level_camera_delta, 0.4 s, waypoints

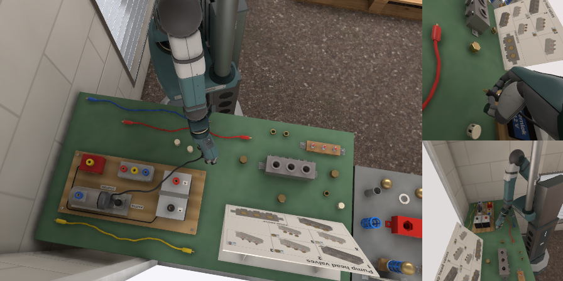R -18 1134 291, -25 97 -7, 57 9 -81, 0, tips 18 35 105, 19 56 108, 6 44 65. Base. Camera 1174, 1 96 30, 100 -1 0

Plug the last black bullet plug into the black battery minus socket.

R499495498499498501500t503519489i505480485m500501498 B500500500
